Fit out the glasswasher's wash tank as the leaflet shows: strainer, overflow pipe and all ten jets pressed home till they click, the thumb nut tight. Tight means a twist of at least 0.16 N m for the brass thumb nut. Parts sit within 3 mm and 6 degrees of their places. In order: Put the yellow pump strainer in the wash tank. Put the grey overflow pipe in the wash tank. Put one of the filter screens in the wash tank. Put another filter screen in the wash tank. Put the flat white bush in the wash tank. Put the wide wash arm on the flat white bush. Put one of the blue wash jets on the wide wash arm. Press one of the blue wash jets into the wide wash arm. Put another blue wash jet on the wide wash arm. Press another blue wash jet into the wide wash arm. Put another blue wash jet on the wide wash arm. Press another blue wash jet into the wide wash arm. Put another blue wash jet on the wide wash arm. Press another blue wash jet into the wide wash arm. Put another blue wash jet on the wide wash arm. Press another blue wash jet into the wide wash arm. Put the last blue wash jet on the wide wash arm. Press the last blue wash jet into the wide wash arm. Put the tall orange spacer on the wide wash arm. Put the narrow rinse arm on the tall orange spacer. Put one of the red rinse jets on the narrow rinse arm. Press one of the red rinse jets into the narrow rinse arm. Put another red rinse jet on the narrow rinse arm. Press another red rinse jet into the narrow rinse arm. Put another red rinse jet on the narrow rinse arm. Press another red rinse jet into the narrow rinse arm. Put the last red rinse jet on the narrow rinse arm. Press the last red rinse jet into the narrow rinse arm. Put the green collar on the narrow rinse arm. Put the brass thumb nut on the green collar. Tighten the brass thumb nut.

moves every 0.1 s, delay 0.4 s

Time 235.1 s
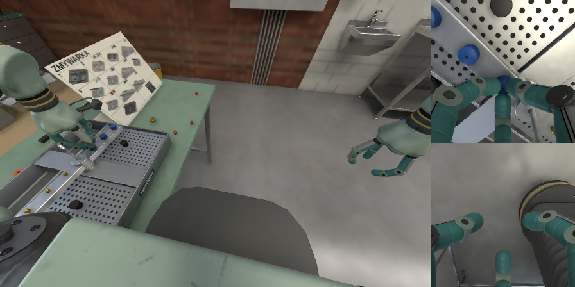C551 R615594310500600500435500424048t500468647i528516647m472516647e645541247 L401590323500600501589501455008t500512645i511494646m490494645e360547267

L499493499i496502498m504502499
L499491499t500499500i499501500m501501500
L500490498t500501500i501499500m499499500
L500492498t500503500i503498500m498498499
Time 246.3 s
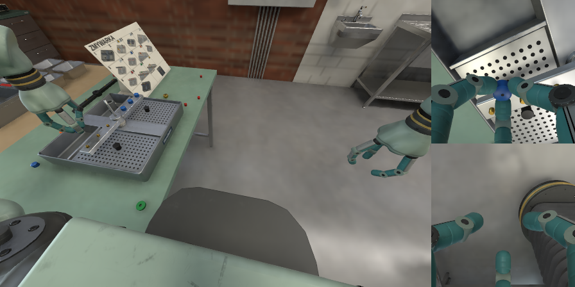C551 R615594309500600500435500424048t500468647i528516647m472516647e645541246 L392584336500600499505501600014t500514646i513492646m487492646e364554278

hold
hold
hold
L500505498
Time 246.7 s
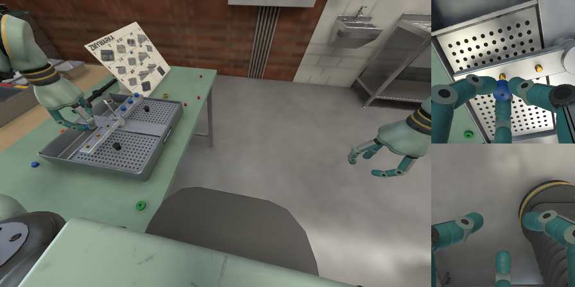C551 R615594309500600500434500424048t500468647i528516647m472516647e645541246 L399582337500600499493501600014t500514646i513492646m487492646e366553283

L500511497501500500500
L500517497
L501519497
L501517498e496500494
L501514498i488508493m515509491e498499495
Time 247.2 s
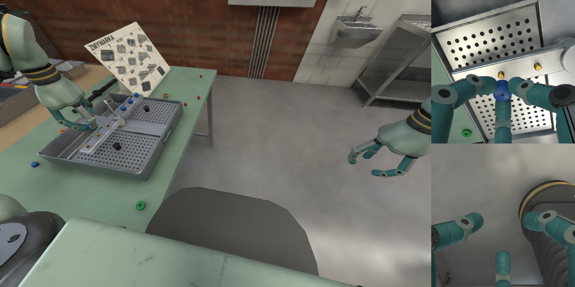C551 R615594309500600500435500424048t500468647i528516647m472516647e645541246 L399583337500600499493501600014t500514646i513492646m487492646e366554283

L500510499
L500507499
hold
hold
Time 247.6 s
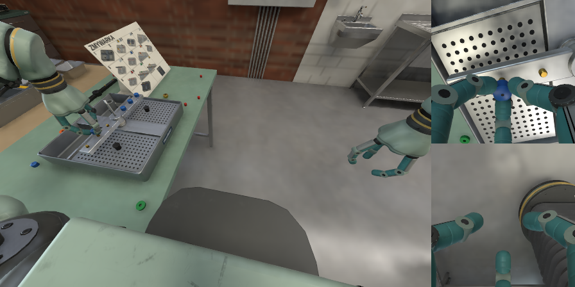C551 R615594309500600500435500424048t500468647i528516647m472516647e645541246 L400589336500600500493500600014t500514646i513492646m487492646e365554280

hold
hold
Lt500494497i493504497m507505496
Lt500499500i499500500m501500500
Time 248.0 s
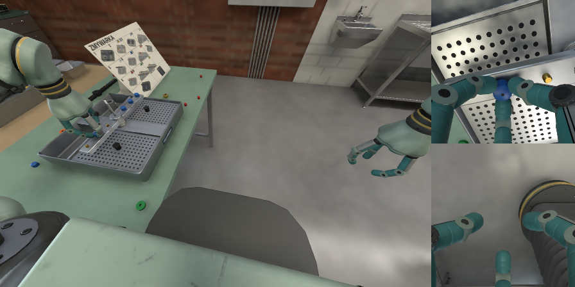C551 R615594309500600500435500424048t500468647i528516647m472516647e645541246 L400591336500600500493500600014t500514646i514492646m487492646e365554280

Lt500502500i501499500m499499500
Lt500503500i502499500m498499500
Lt500504499i503499499m497499499
Lt500504500i503499500m497499500
hold
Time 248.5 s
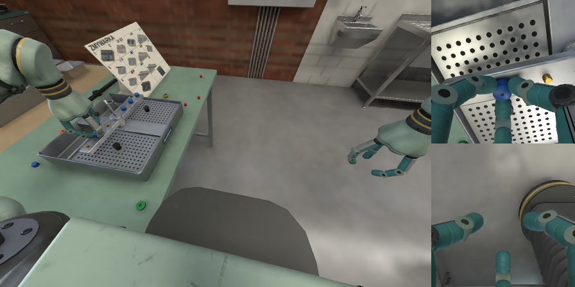C551 R615594310500600500435500424048t500468647i528516647m472516647e645541246 L400591336500600500493500600016t500515646i515492646m486492646e364554279

Lt500502500m498499500
L500497498t500502500i501499500m498499500
L501493498
L501489497t500496501i497501501m503502501
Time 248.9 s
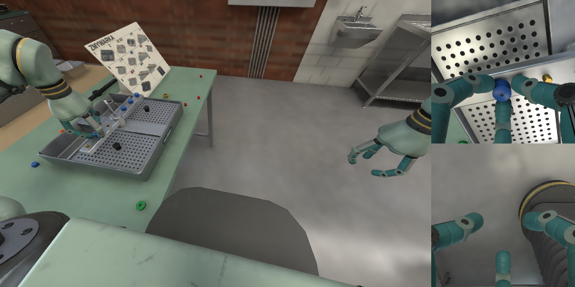C551 R615594309500600500435500424048t500468647i528516647m472516647e645541246 L400591336500600500493500600024t500520646i518490646m483490646e365554279

L501488498t500491501i496502501
L501490498t500496500m504502500
Lt500495500i495503500m505503500
Lt500498499i498501499m503501499
L500500498t500494498i494504497m507504497
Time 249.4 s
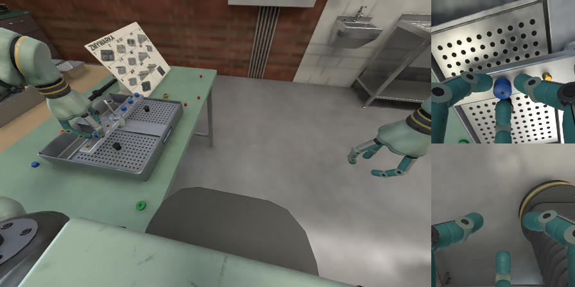C551 R615594309500600500435500424048t500468647i528516647m472516647e645541246 L400589336500600500493500600024t500519647i518490647m482490647e365554280

L500504498t500498499i497502499m503501499
L500509498t500495498i492504497m507504497
L500512499t500501500i500499500m499500500
L500514499t500497499i496502498m504502498
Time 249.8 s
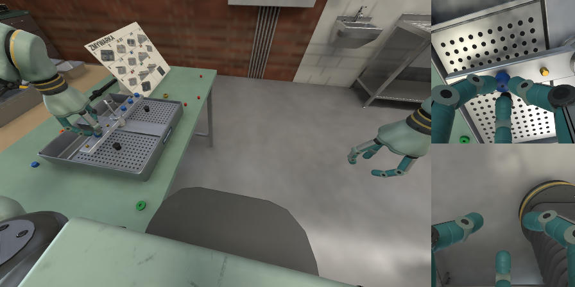C551 R615594309500600500435500424048t500468647i528516647m472516647e645541246 L400588336500600500493500600012t500513646i512493646m488493646e365554280

L500514500
Lm503502499
L499509501
L499504501
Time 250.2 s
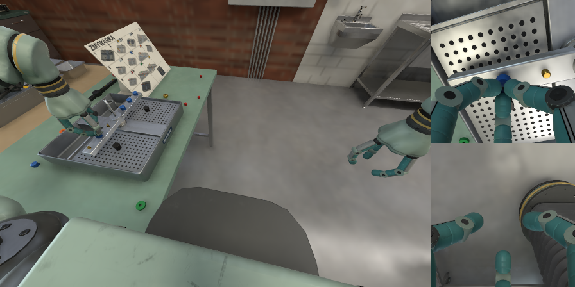C551 R615594310500600500435500424048t500468647i528516647m472516647e645541246 L400590336500600500493500600005t500510645i509495644m491495644e364554280

L499499501
L499495501
L499492500t500500499i498501499m502501499
L499490500t500506501i504498501m496498501
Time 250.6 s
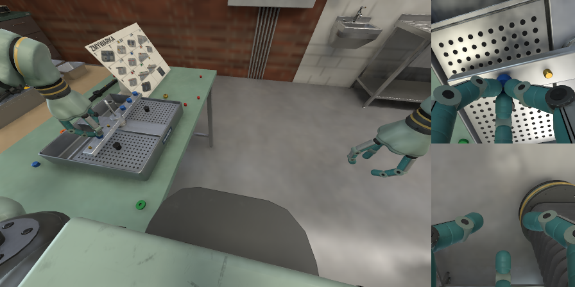C551 R615594310499600500435500424048t500468647i528516647m472516647e645541247 L399590336500600501492499600005t500510645i509495644m491495644e364554280

L500490499t500514502i511494502m489493502
Lt500515502i514492503m486492503
hold
hold
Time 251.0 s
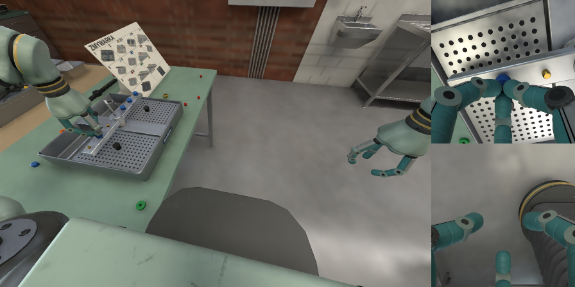C551 R615594310500600500435500424048t500468647i528516647m472516647e645541246 L400589336500600500493500600003t500509644i508495644m492496644e365554280

Li502499500
hold
hold
L494492498500501499500
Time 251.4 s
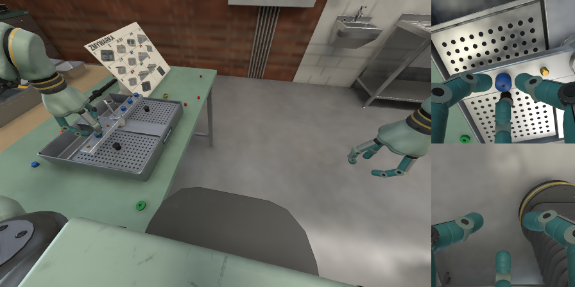C551 R615594309500600500434500424048t500468647i528516647m472516647e645541246 L400587336500600500493500600033t500525647i521488647m479488646e365554281

L486486497500503499500
L468486497500507500500
L451491496500511500500
L436501495500515500500
L427509494500517500500
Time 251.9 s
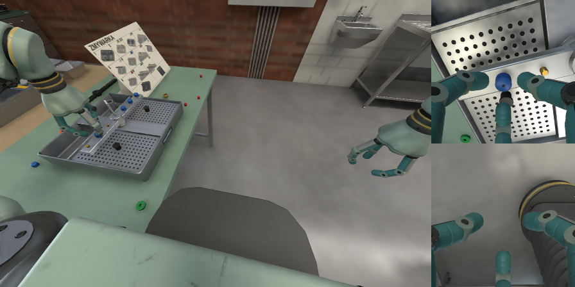C551 R615594309500600500435500424048t500468647i528516647m472516647e645541246 L399586336500600500494500600035t500525647i522487647m478488647e365553280

L423515494501518500500
L422517494501518501500
L422517494501518501500
L422518494501518501500
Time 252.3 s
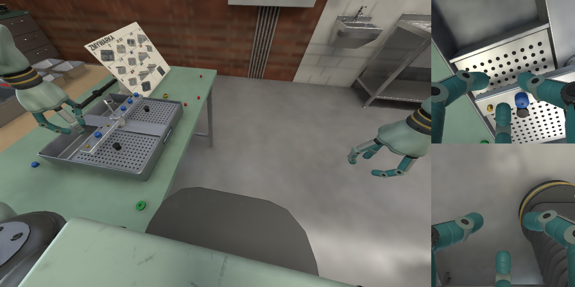C551 R615594309500600500435500424048t500468647i528516647m472516647e645541246 L380585335501600499509500600035t500525647i522487647m478488647e362550272

L425519495501517501500
L430522495501516501500
L442526495500514501500
L456529496500511501500
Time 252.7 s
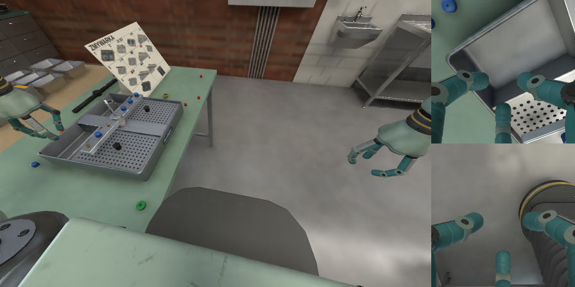C551 R615594310500600500435500424048t500468647i528516647m472516647e645541246 L359590334501600500525500597035t500525647i522487647m478488647e361547265

L471527497500507501500
L482521498501504501500
L490513498
hold
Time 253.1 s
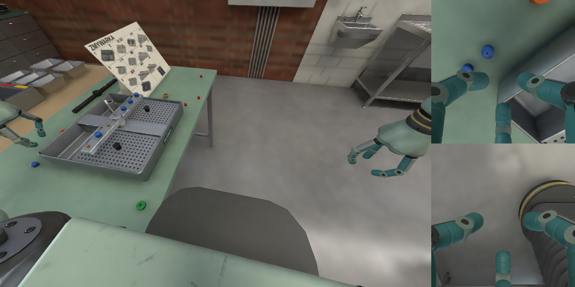C551 R615594310500600500435500424048t500468647i528516647m472516647e646541246 L340598332501600500540500592035t500525647i522487647m478488647e361548266

hold
L500499499500500500500
hold
hold
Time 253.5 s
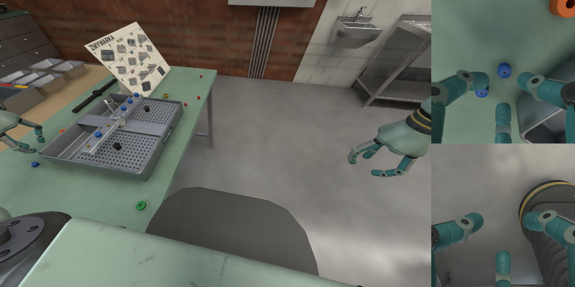C551 R615594310500600500435500424048t500468647i528516647m472516647e646541246 L335604332500600500543500590035t500525647i522487647m478488647e361548266

hold
L503503499500504500500
L504509499500507500500
L505517499500510500500
L504523499500510500500
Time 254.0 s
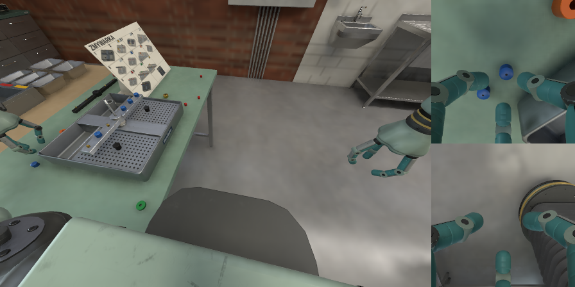C551 R615594310500600500435500424048t500468647i528516647m472516647e645541246 L335604332500600500543500590035t500525647i522487647m478488647e361548267

L503524499500509500500
L503521499500507500500
L502515500
L501511499t500496500i496502500m504502500
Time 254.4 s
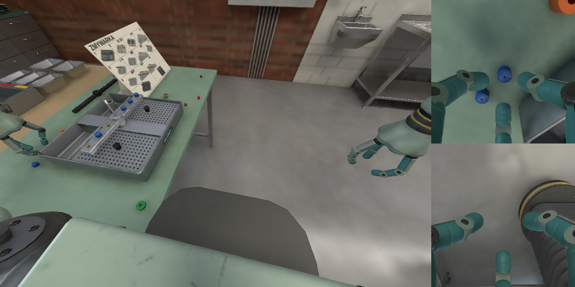C551 R615594310500600500435500424048t500468647i528516647m472516647e645541246 L336608332500600500550500586035t500525647i522487647m478488647e361549267

L501507499t500495500i496503500
L501505499t500495500i496503500m504502500
Lt500495500i495503500m505502500
Lt500495500i495503500m504502500
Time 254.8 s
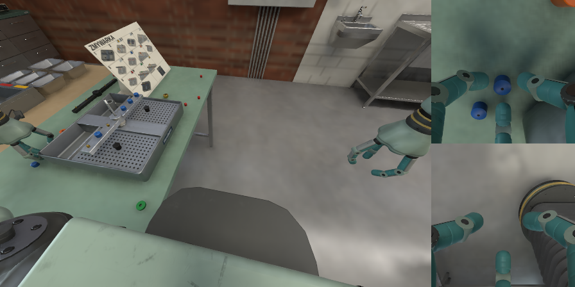C551 R615594310500600500435500424048t500468647i528516647m472516647e646541246 L336614332500600500556500583034t500525647i521487647m479488647e361549267

Lt500495500m504503500
Lt500495500i495502500m504503500
Lt500499500i499500500m502501500
Lt500496498i494503497m506503497
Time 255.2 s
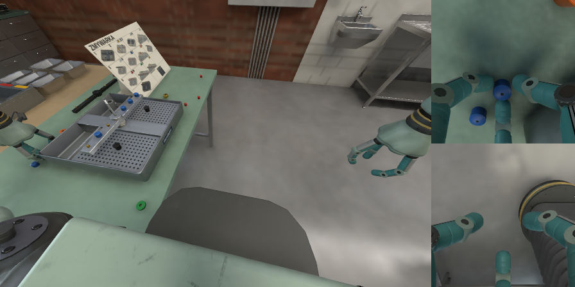C551 R615594310500600500435500424048t500468647i528516647m472516647e645541246 L336616333500600500556500583020t500517647i515491647m484491647e361550267

Lt500491495i488507493m511507493
L500500499t500488494i484509491m515509491
Li485509491
Li486509492
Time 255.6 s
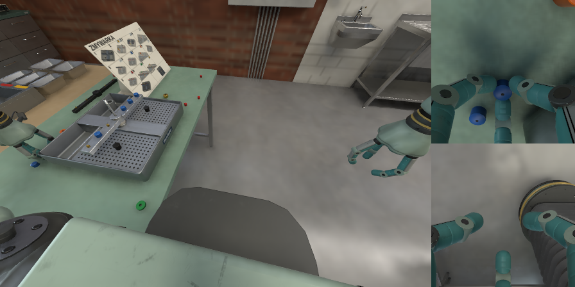C551 R615594310500600500435500424048t500468647i528516647m472516647e645541246 L336616333500600500556500583017t500516647i514492647m486491647e361550267

L500498498
L500489498
L501478499
L507461501500503500500
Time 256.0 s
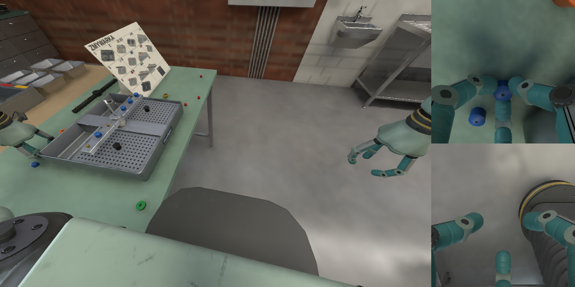C551 R615594310500600500435500424048t500468647i528516647m472516647e645541246 L336616333501600500556500583015t500515646i513492646m487492646e361550267

L516449502500506500500
L530444505500511500500
L544446509500517500500
L557456512500522500500
L567467515500526500500
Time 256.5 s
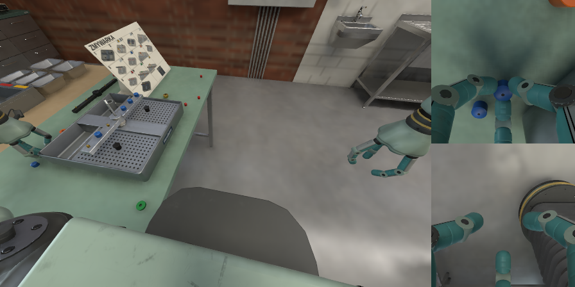C551 R615594310500600500435500424048t500468647i528516647m472516647e646541246 L337610333501600500557500582015t500515646i513492646m487492646e361548267

L573476516500528500500
L576481517500530500500
L577483517500530500500
Re499500501 L576483516500530499500e513513538
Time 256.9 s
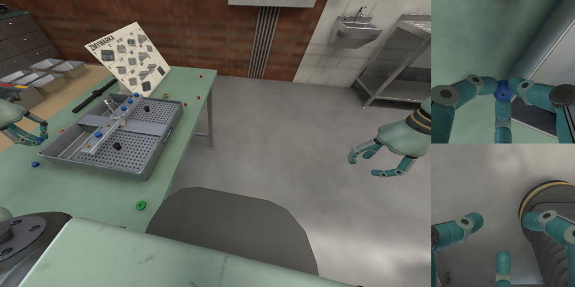C551 R615594310500600500435500424048t500468647i528516647m472516647e645541246 L352593337500600500572500569015t500515646i513492646m487492646e361548268

L575483516500529499500e514507540
Re499498501 L571484515500528499500i487510492m514507492e516498540
L564485514500525500500e518494537
Re499498502 L554487511500521500500e515491532
